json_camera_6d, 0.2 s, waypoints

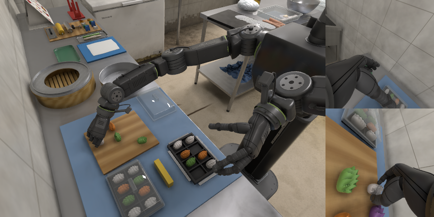R -251 127 744, -38 63 67, -11 69 -71, 17, tips 13 18 104, 13 59 106, 5 36 62, -8 34 56, -17 33 50. L 115 82 416, -87 25 42, 5 -81 59, 81, tips 13 10 103, 18 -89 104, 3 -90 105, -11 -90 102, -24 -88 86. Camera 671, 0 -70 -72
{"right": {"position": [-0.251, 0.127, 0.744], "rotation": [0.916, 0.351, 0.194, -0.113, 0.691, -0.714], "gripper": 0.017, "thumb": [0.013, 0.018, 0.104], "index": [0.013, 0.059, 0.106], "middle": [0.005, 0.036, 0.062], "ring": [-0.008, 0.034, 0.056], "little": [-0.017, 0.033, 0.050]}, "left": {"position": [0.115, 0.082, 0.416], "rotation": [-0.485, -0.532, -0.694, 0.048, -0.809, 0.586], "gripper": 0.081, "thumb": [0.013, 0.010, 0.103], "index": [0.018, -0.089, 0.104], "middle": [0.003, -0.090, 0.105], "ring": [-0.011, -0.090, 0.102], "little": [-0.024, -0.088, 0.086]}}

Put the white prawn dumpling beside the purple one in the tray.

{"right": {"position": [-0.251, 0.127, 0.744], "rotation": [0.919, 0.344, 0.193, -0.110, 0.693, -0.712], "gripper": 0.010, "thumb": [0.013, 0.023, 0.104], "index": [0.013, 0.054, 0.106], "middle": [0.005, 0.036, 0.061], "ring": [-0.008, 0.034, 0.056], "little": [-0.017, 0.033, 0.050]}, "left": {"position": [0.114, 0.082, 0.417], "rotation": [-0.484, -0.533, -0.694, 0.048, -0.808, 0.587], "gripper": 0.081, "thumb": [0.013, 0.010, 0.103], "index": [0.018, -0.089, 0.104], "middle": [0.003, -0.090, 0.105], "ring": [-0.011, -0.090, 0.102], "little": [-0.024, -0.088, 0.086]}}
